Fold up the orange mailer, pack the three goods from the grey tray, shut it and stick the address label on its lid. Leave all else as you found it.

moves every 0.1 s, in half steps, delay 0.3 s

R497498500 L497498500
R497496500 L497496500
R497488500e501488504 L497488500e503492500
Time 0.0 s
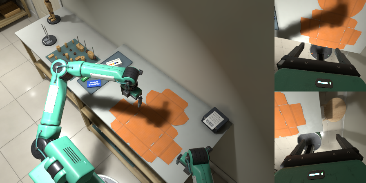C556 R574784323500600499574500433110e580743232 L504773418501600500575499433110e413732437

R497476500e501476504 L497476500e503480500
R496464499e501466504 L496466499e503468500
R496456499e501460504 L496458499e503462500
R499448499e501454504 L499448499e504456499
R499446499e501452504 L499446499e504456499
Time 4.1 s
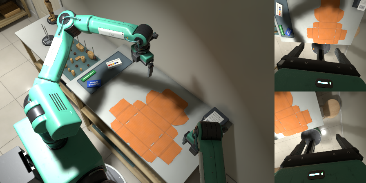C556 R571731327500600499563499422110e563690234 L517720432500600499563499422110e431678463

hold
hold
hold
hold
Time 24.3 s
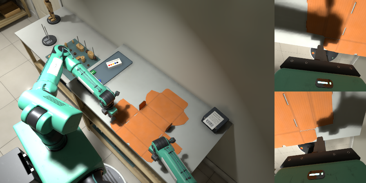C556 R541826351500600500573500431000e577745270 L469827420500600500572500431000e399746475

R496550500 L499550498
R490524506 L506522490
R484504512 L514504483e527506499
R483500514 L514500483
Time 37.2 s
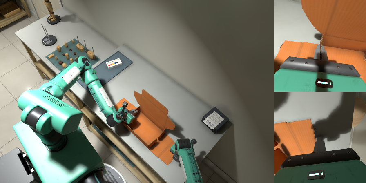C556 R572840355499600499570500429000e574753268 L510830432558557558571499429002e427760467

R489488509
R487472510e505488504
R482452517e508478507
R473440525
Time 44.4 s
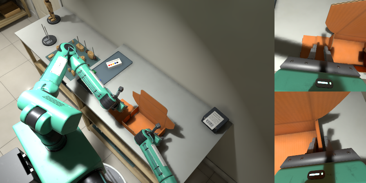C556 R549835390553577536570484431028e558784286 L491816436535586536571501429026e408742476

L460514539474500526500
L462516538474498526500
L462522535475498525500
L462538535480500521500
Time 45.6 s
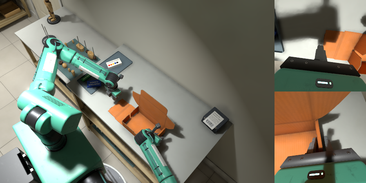C556 R549835390553577536570484431028e558784286 L473829454500600500571500429000e392734477

L502500499
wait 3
L490526490500496500500
L481552483500494500500
L485558486
L496544493502498499500
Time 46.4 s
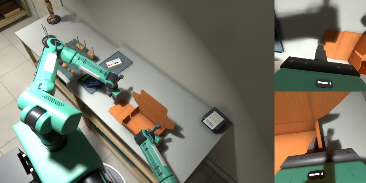C556 R549835390553577536570484431028e558784286 L473829454500600500571500429000e392734477

L509526488
L516508484
L516500484
L512496489
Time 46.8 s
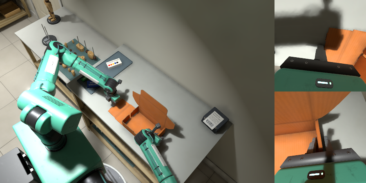C556 R549835390553577536570484431028e558784286 L471840451500600501573500432000e393739476

L512480489
L515460485e506480503
L522444478e509478504
L529438470497500499500e516478505
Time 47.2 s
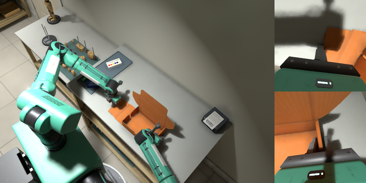C556 R548835390553577536571484431028e558784286 L472840450499600502573502432000e395740476

L537444461
L538456462496500497500
L502492495489500488500
L463528532481500479500
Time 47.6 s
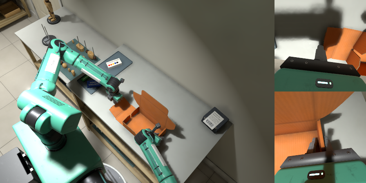C556 R549835390553577536570483431028e558784286 L476829447499600501573501432000e397736477

L450560542475500473500
L467570528474500471500
L497554502474500471500
L520520482474500471500
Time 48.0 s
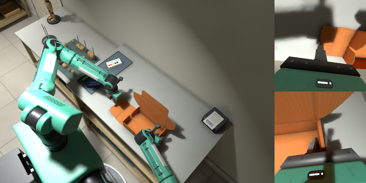C556 R549835390554577536570483431029e558784287 L474830448509599492573488432000e391736477

L532482471474500471500
L534456467475500473500e482496496
L544442464483496470500e487492498
L549444461492492473520
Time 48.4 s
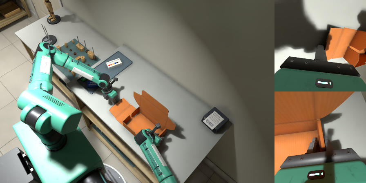C556 R549835390554577536570483431029e558784286 L474839448529592473567461437000e380740474

L546450467500488475500
L539456476505486476534
L540464477508484477500
L543472474509484479525
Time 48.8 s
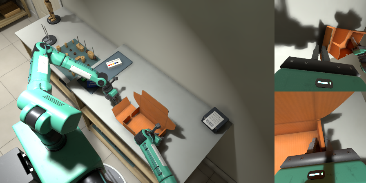C556 R549835390554576536570483431029e558784286 L483828441547581466560442444019e376739473

L549480468510484481500
L555484462512482480511
L556486461512480480500
L556486464512480480500
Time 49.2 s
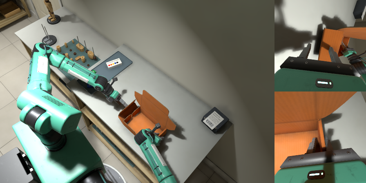C556 R549835390554576536570483431029e558784287 L491821437563574477556436447065e375740473

L551494472513478479500
L543504478513478479500e520586470
L536512482515478482500e524582468
L533512486519480489491
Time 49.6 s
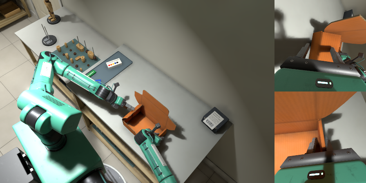C556 R549835390554576536570483431029e558784287 L503818429575566492554432449075e379753470

L522512490522488502500
L509512495525496516489
L503516498525500525500
L503518496527500528500
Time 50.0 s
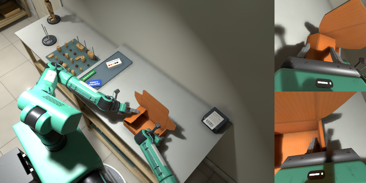C556 R549835390554576536570483431029e558785287 L510820426581557510554433450066e384770464

L503520496528500530500e565504502
L501520497527500531492e566504499
L502524499526500529500e564508496
L500528500527500528489e561514491
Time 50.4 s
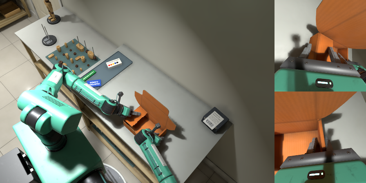C556 R549835390554576536570483431029e558785287 L511823426571567523564453439062e393773464

L495528503527500528500e559512490
L493526504526500529488e556510489
L490522510526498529500e550506490
L488516511525500527490e545502491
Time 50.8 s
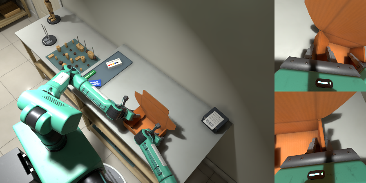C556 R549835390554576536570483431029e558785287 L511828426556574537571480433043e406775463

L486508512523500524479
L485502513522498522500
L488500511
L489498513507498508500
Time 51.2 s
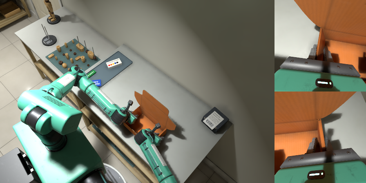C556 R549835390554576536570483430029e558785287 L509832427541576550572507431023e417776461

L489498513
L492500514504496503506
L490502515
L486504517
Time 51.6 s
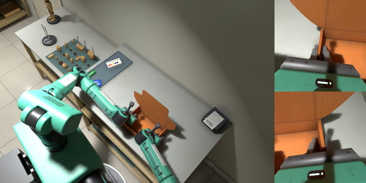C556 R549835390554577536570483431029e558785287 L507832428536576555571516431018e419776461

L491514512
L492526511
L495536507e502508495
L496542505e505510493
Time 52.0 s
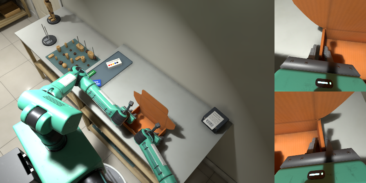C556 R548835390554576535570483430028e557785287 L506832430535576555571516432027e418776461

L496538505
L497532506
hold
hold
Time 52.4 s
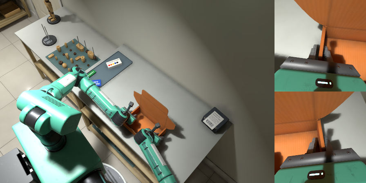C556 R549835390554576535569483430028e557785288 L506835430534576554572516432025e419776460

R499500498501496497507 L503508505510498497511
R497482502501492497500 L507482501
R497442502 L509440500e513486507
R499406498503494498500 L503402501e511466519
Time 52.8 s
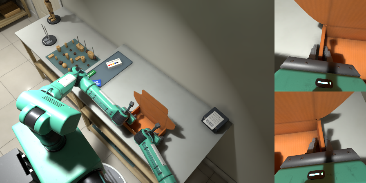C556 R548835390554577535570483430028e557785288 L505836429533578553571516432025e419776461

R501406490507488501500 L477392508504500495500e486456528
R506430483508478502500 L451408523e457454533
R512452477511470503500 L424446540e420456533
R517464472514466504500 L408478552498500501500e391454531
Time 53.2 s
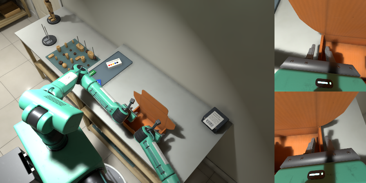C556 R548822391552576539573483434035e560781287 L506822430534576556572518433036e421773462

R518474467515464506500 L405498563492504507500e373444528
R521478463513462507500 L414500571488506511500e372434521
R522482462513462507500 L436500586485508513500e386428514
R524486461515464506500 L461498598483508514500e411428509
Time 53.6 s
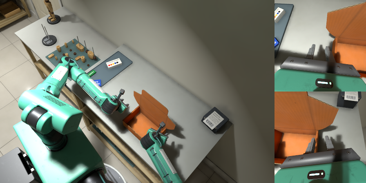C556 R551813386540573555586490450035e566772273 L490812439534576555571517432036e405764469

R523488459515464506500 L478498609483508514500
R524486461512462505500 L485498612485508513500
R527482471513462507500 L485498612485508513500
R531482482513464507524 L485498607485508513500
